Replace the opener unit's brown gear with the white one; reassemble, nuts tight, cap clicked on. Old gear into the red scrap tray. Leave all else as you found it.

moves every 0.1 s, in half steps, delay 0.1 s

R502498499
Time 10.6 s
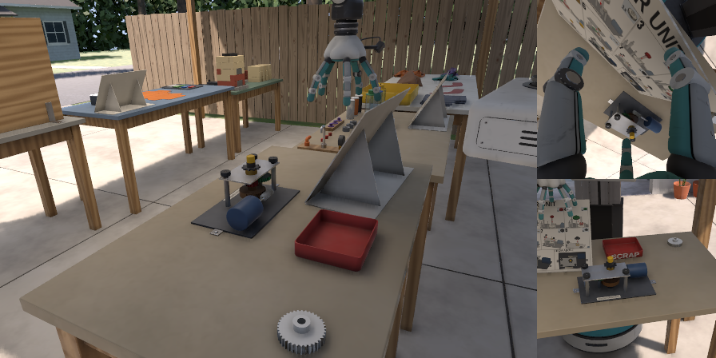C522 R543544497500600500436500423158t500410647i585472647m553573647r447573647l415472647e594422431

Rt500504500i496501500m498497500r502497500l504501500
R499500498500502500500t500507500i493502500m496494500r504494500l507502500
R496502498t500510500i491503500m494492500r506492500l509503500
R492502496501504502500t500510500i491503500m494492500r506492500l509503500
R489502495t500509500i490503500m494492500r506492500l510503500
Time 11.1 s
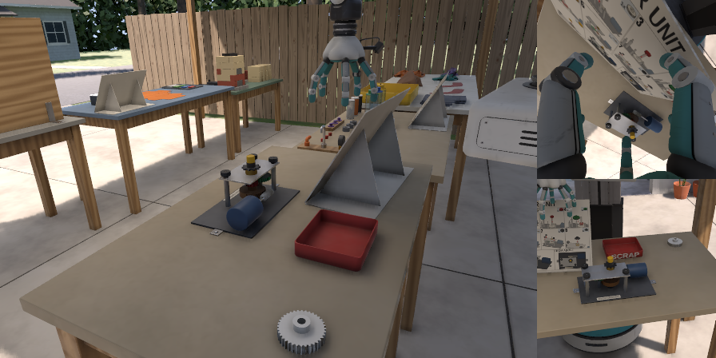C522 R542544497500600500435500424143t500421647i576475647m547564647r453564647l424475647e593422431

R488502493500504500500t500506500i490504500m494491500r506491500l510504500
R485504493500504500500t500505500i490504500m494491500r506491500l510504500
R483504492500504500500t500505500i490504500m494491500r506491500l510504500
R479504490498504501500t500506500i490503500m493491500r507491500l510503500
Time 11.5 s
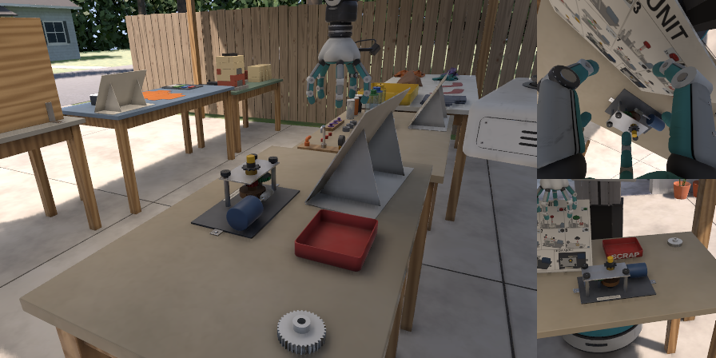C522 R538545495500600500432500426121t500429647i564480647m539554647r461554647l436480647e591423431

R476506490498504501500t500507500i489503500m493491500r507491500l511503500
R475508488500504500500t500508500i489503500m493491500r507491500l511503500
R472508488500506500500t500509500i489503500m493491500r507491500l511503500
R470508489500506500500t500509500i489504500m493491500r507491500l511504500
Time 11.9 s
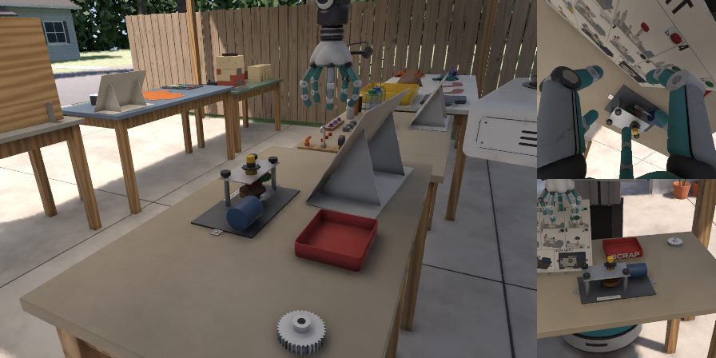C522 R532547493500600500430500429097t500438647i551483647m531543647r469543647l449483647e588424432

R469508487501506502500t500509500i489504500m493491500r507491500l511504500
R469508487501506502500t500509500i489504500m493490500r507490500l511504500
R469508487t500510500i489504500m493490500r507490500l511504500
R469510487500504500500t500510500i489504500m493490500r507490500l511504500
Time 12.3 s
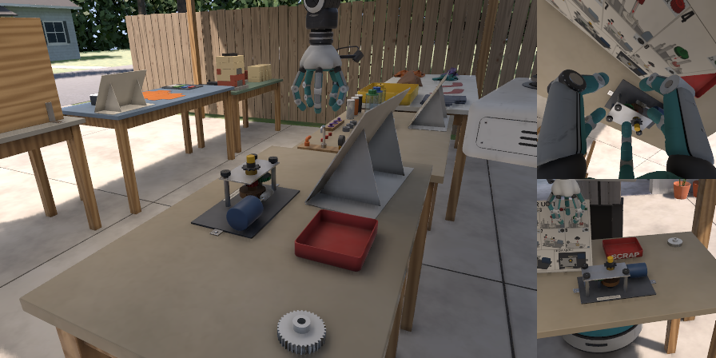C522 R525549490500600500427500432071t500450647i538488647m523532647r477532647l462488647e584426433

R469510487500506500500t500511500i488504500m493490500r507490500l512504500
R469508487498506501500t500511499i494502499m496495499r504495499l506502499
R469508487498506501500t500511499i494502499m496495499r504495499l506502499
R469508487500506500500t500511500i496501500l504501500
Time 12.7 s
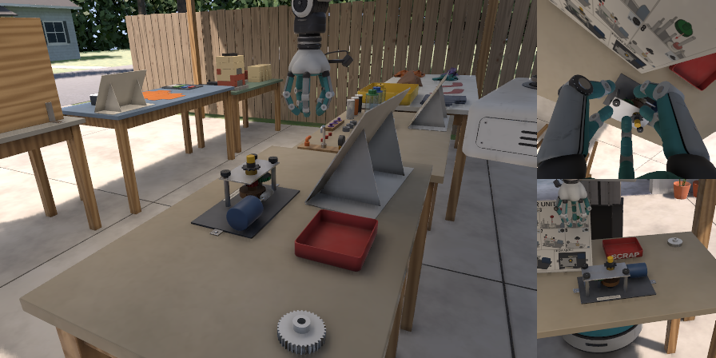C522 R518551488500600500424500435048t500463646i528491647m517524647r483524647l472491647e580429433

R468508488501506502500t500511500m498497500r502497500
R470508489501506502500t500509496i485505493m491487493r509487493l515505493
R469508487500506500500t500501500i499500500m500499500r500499500l501500500
R469510487500506500500t500501501
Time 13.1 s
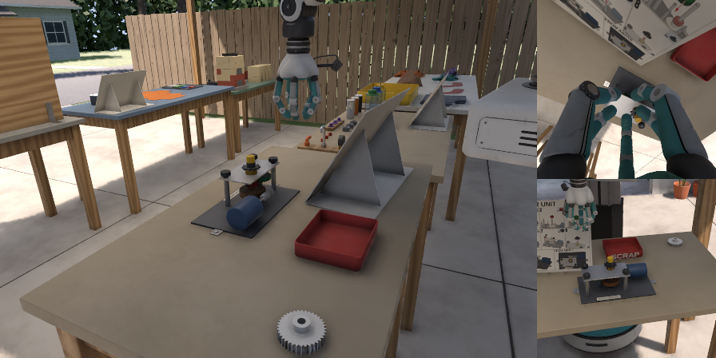C522 R511554485500600500421500438027t500474644i519494644m511515643r489515643l481494644e575431433

R468510488500506500500t500508497i491503495m495493496r505493496l509503495
R468508488499506503500t500521489i474508483m484478484r516478484l526508483
R470508489499506503500t500500501i501500500m500501500r500501500l499500500
R470508489500506500500t500491505i513496507m508511506r492511506l487496507
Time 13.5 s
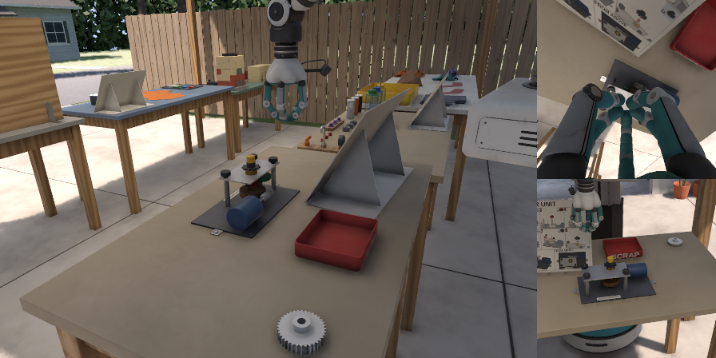C522 R503556483500600500419500442008t500485641i508496638m506508639r494508639l491496638e571434434

R469508487500506500500t500489506
R469508487500506500500
R469508487500506500500i503499501l497499501
R470508489
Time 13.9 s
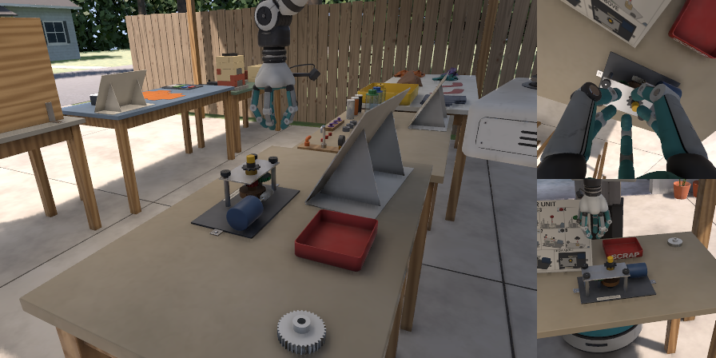C522 R496558480501600500416501446035t500474647i524492647m515521646r485521646l476492647e566438433

R470508489499504503500
R472508488499506503500
R473508489500506500500
R476508490500504500500
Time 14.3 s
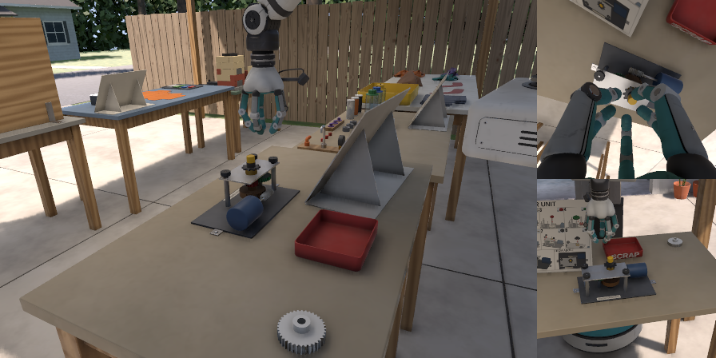C522 R489560478500600500414500449036t500474647i524492647m515521646r485521646l476492647e562441433

R477506491501504502500
R480504492500504500500
R484502494500504500500
R487502495
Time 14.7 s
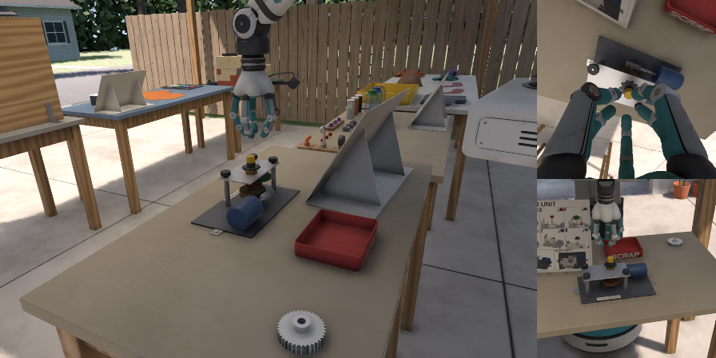C522 R484562476500600500413500451036t500474647i524492647m515521646r485521646l476492647e559444433

R489502495499504503500
R492502496
R495500496500502500500
R498500497500502500500
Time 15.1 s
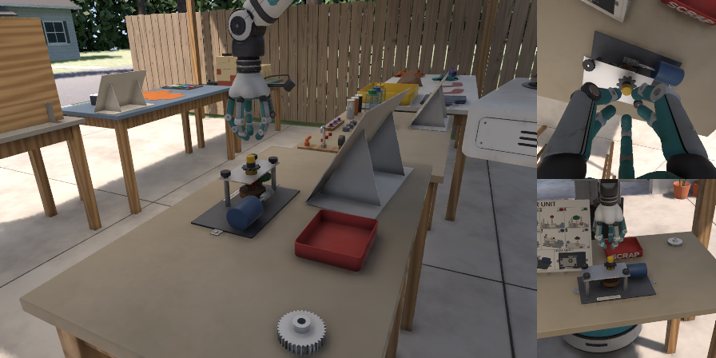C522 R482563475500600500412500453036t500474647i524492647m515521646r485521646l476492647e558446433

R500498500
hold
hold
hold
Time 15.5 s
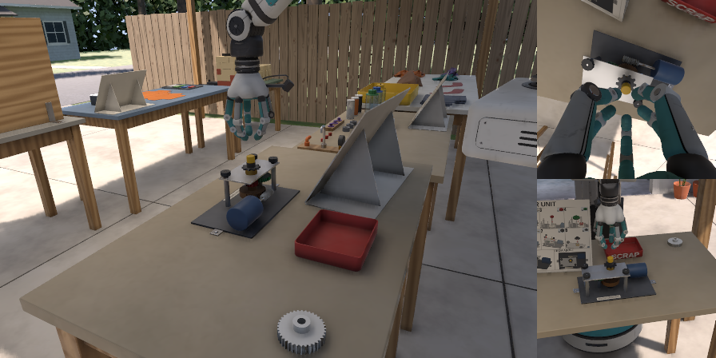C522 R481563475500600500411500454036t500474647i524492647m515521646r485521646l476492647e558446433

hold
hold
R507496500
hold
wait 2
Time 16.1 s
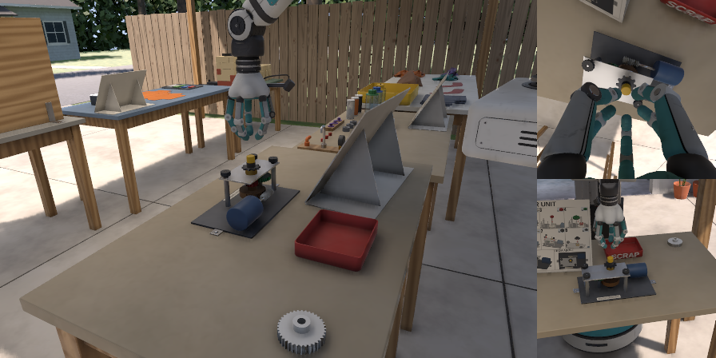C522 R482562475500600500411500454036t500474647i524492647m515521646r485521646l476492647e558445433

R500510500t500501500i499500500m499499501r501499501l501500500
R498524501t500503499i496501498m498498499r502498499l504501498
R497542502500498500500t500507497i491503496m495493496r505493496l509503496
R498552504t500501500i499500500m500499500r500499500l501500500
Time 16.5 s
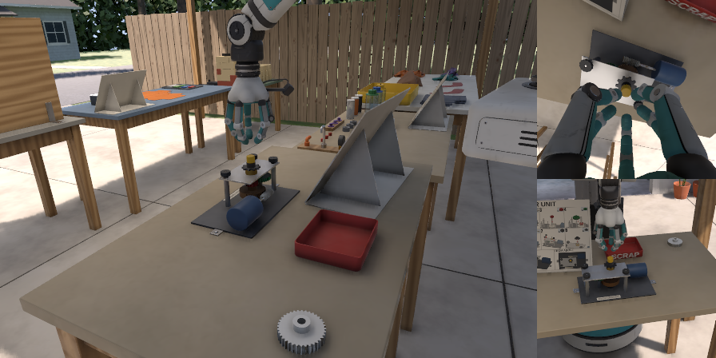C522 R481567475500600500412500453030t500477646i521493645m513519645r487519645l479493645e556449434

R501552502t500498501i502499501m501501501r499501501l498499501
R503542501500500500500
R503530501
R503518501i501500501l499500501
